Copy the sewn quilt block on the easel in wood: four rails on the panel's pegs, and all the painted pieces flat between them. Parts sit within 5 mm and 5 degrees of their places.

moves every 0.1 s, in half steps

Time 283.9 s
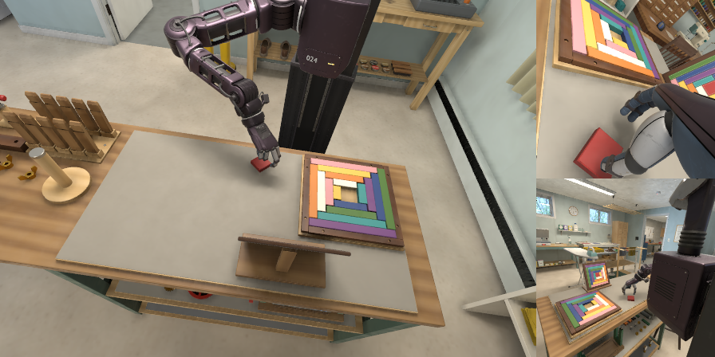C555 R513654378500600499568499426055t512505605i520573605m505573605r492534555l482533550e448599439

hold
R496502502500502500500
hold
hold
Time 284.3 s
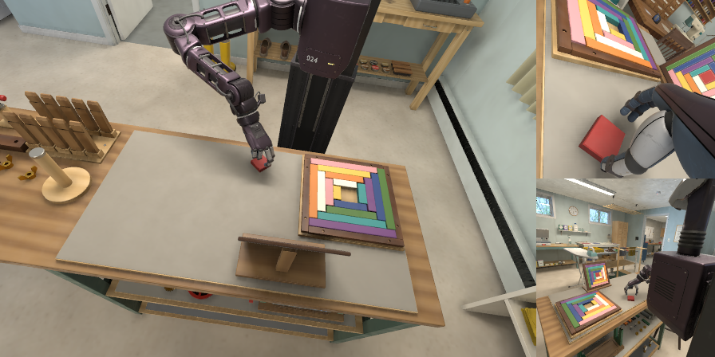C555 R510655379500600499565499424055t512505605i520573605m505573605r492534555l482533550e447599442

R505510502503500501500
R507524501
R507532501
R503530501e503506497
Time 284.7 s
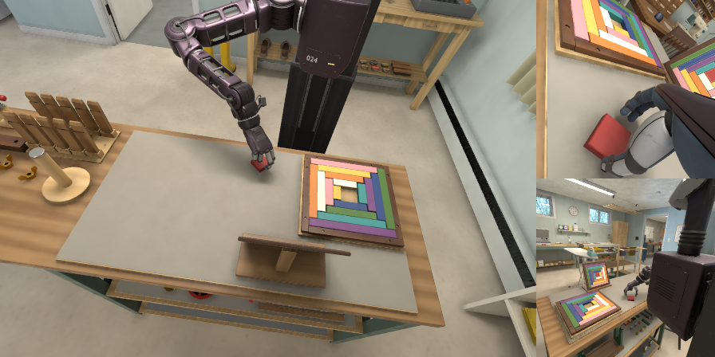C555 R511658379500600500565500424055t512505605i520573605m505573605r492534555l482533550e448601441

R501522502e502504499
R503512501
R503506501
hold
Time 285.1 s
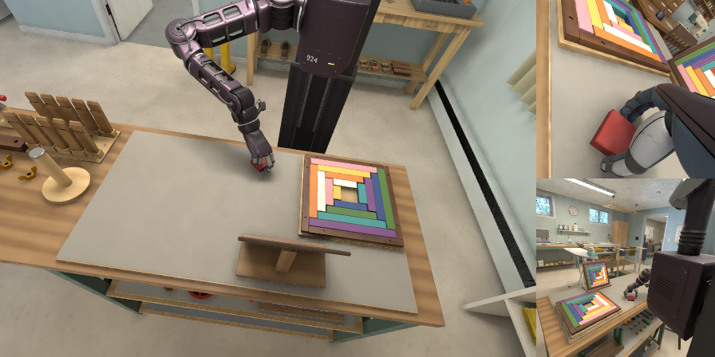C555 R511662379500600500565500424055t512505605i520573605m505573605r492534555l482533550e448602441

hold
Rt500505500i500496500m500495500
hold
Rt500505500i500496500m500495500
Rt500504500i500495500m500495500
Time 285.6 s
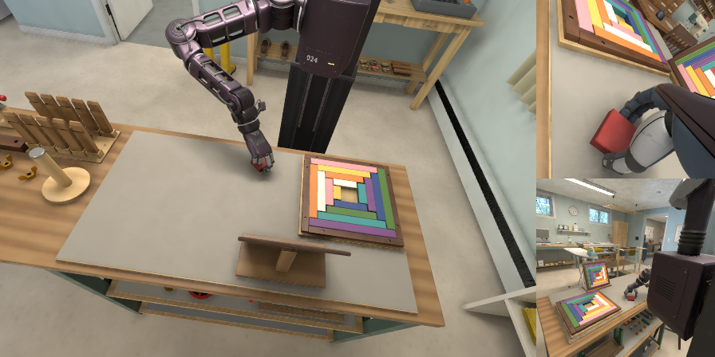C555 R511662379500600500565500424047t513509605i520570605m505569605r492534555l482533550e448602441

Rt500504500i500495500m500495500
Rt500499500i500495500m500500499
Rt500504500i500499500m500498500
Rt501511499i499497500m500495499r500500499l500500499
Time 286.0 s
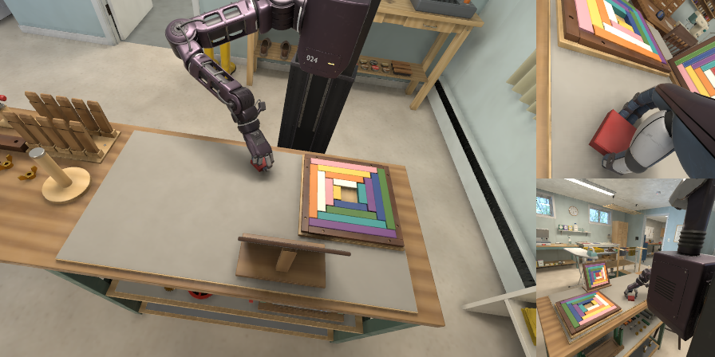C555 R511662379500600500565500424045t512509605i520567606m505567605r492534555l482533550e448602441

Rt501519497i499494499m500492498r500500497l500500498
Rt501520497i499492499m500491498
R502498499i499490498m500489497l501500498
R503486501t501519497r500500498l501500498
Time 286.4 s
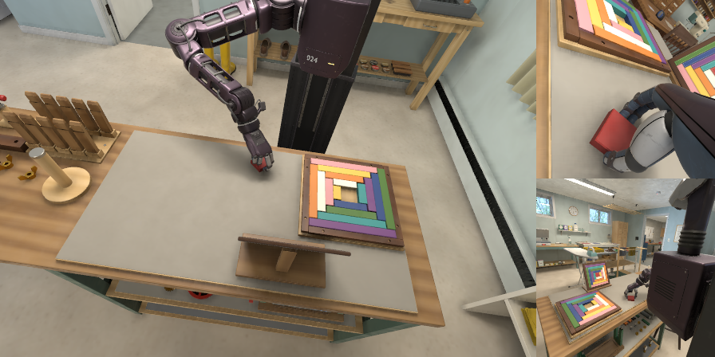C555 R511662379500600500565500424043t513511605i520566605m506566605r492533552l482533548e448602441

R504470500r500500498
R508452499m499490498r500500498l500500498
R511444495
R510460498r500500498l500500498
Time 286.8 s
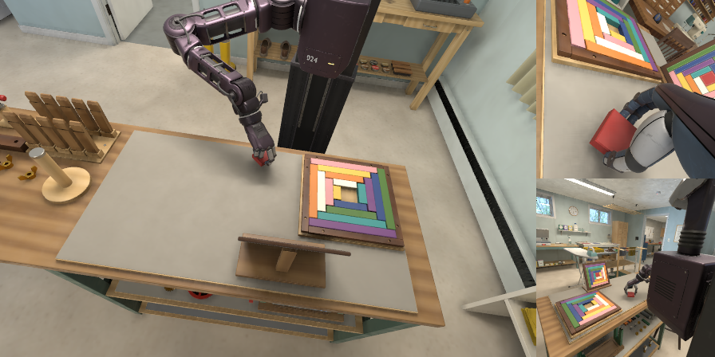C555 R512652379500600500565500424043t513511605i520566605m505566605r492533550l482533546e448599440

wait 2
R502500499
Ri500491499r500501499l500501499
hold
R506498499500498500500
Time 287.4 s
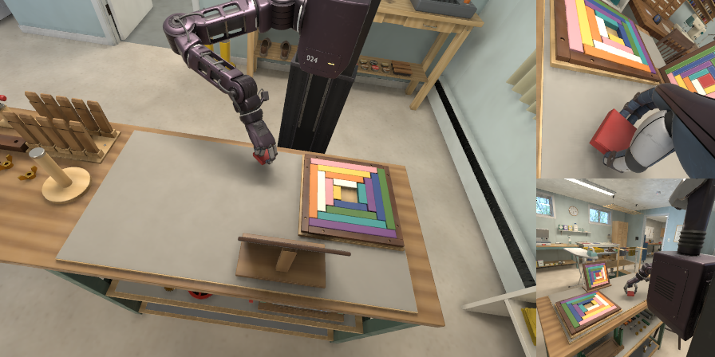C555 R512652378500600500565500424043t513511605i520566605m505566605r492534548l482534544e448598440

R528490490500492500500
R554484478500482500500r500501499l500501499
R585482464500472500500
R604486458500466500500e556498405
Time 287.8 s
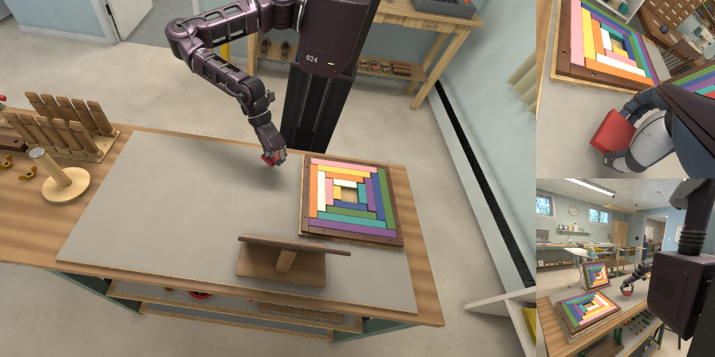C555 R521650375500600501573500431043t513511605i520566605m505566605r492535548l482535543e452598431

R617490454499462498500e570498398
R617496454499462498500t500519497r499501499e581500402
R616500455499460498500
R615502453498460501500
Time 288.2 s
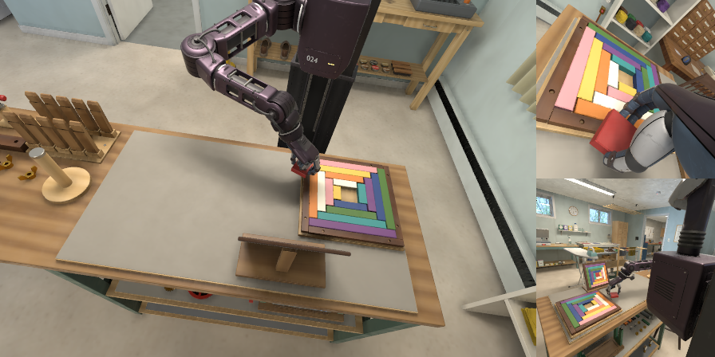C555 R544649365500600501588500453043t512511605i520566605m505566605r491536547l482535543e468598411

R617502454498460501500
R617504454497462499500
R610510457499464498500
R598514460499468498500
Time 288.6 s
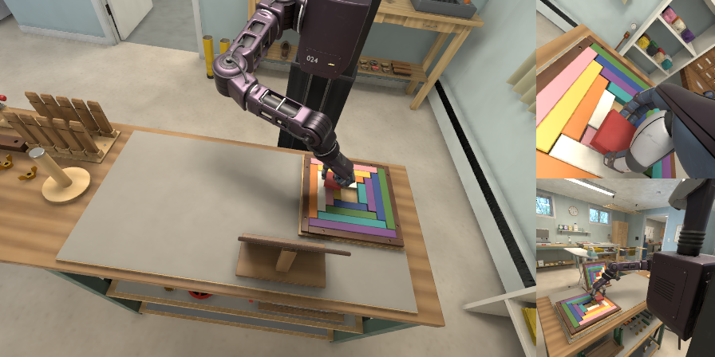C555 R566650356500600501598500478043t512511605i520566605m505566605r491536547l482535543e490601398

R576516470498476501500
R553514481498482501500
R526510490
R512504497
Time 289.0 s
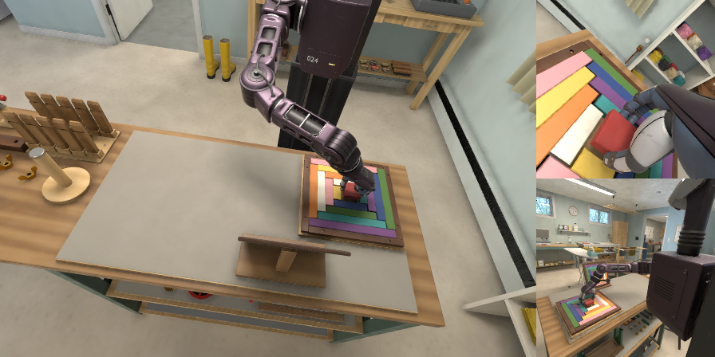C555 R578653351500600501600500492043t512511605i520566605m505566605r491536547l482535543e505604394

hold
Rt502519497
hold
hold
